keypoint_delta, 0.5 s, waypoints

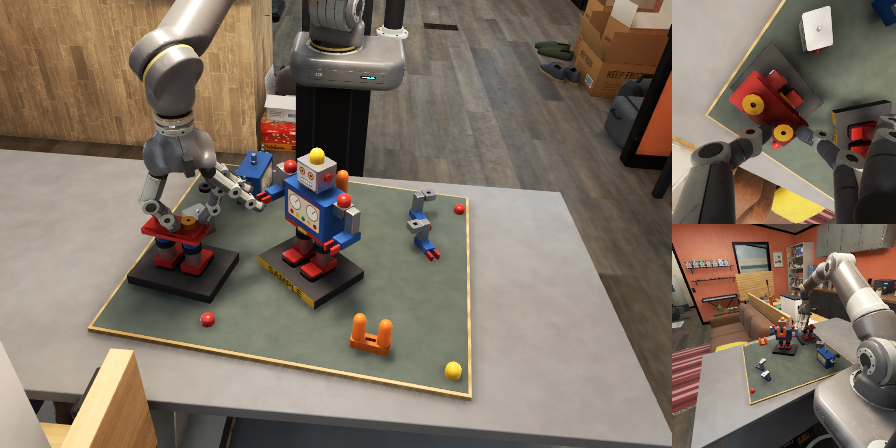R -232 593 784, 0 100 0, 88 0 47, 32, tips 0 -28 176, 30 122 159, 0 27 178, -30 121 160. Base. Camera 752, 3 60 80, 100 -5 0

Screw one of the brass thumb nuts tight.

R500498500496500498504500502t500499500i500504496m500500500r500504496 B500500500
